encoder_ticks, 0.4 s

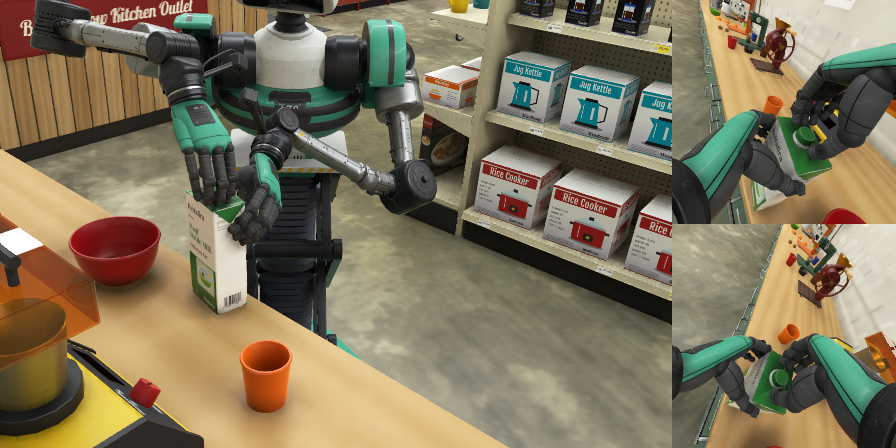R joints 127 48 -106 100 -84 59 -156, 549 -121 206, 0 0 -100, 87 49 0, 39, tips 14 19 124, 21 74 125, 4 74 126, -13 74 122, -28 77 109. L joints 51 9 -54 111 -3 -80 118, 545 -113 154, 48 -72 -50, -83 -56 1, 82, tips 15 4 125, 21 -93 125, 5 -93 125, -12 -94 122, -28 -87 109. Torso joints 252. Camera 1513 -24 670, -88 9 -48, 7 100 5
3493,2592,837,3189,1096,2715,276,39,14,19,124,21,74,125,4,74,126,-13,74,122,-28,77,109,2633,2150,1430,3305,2009,1137,3395,82,15,4,125,21,-93,125,5,-93,125,-12,-94,122,-28,-87,109,252

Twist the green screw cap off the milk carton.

3577,2451,751,3199,946,2927,925,39,15,19,124,21,73,126,4,74,126,-13,74,122,-28,77,109,2631,2151,1426,3301,2004,1141,3396,68,8,-40,123,20,-66,124,5,-74,123,-12,-85,122,-27,-87,109,252
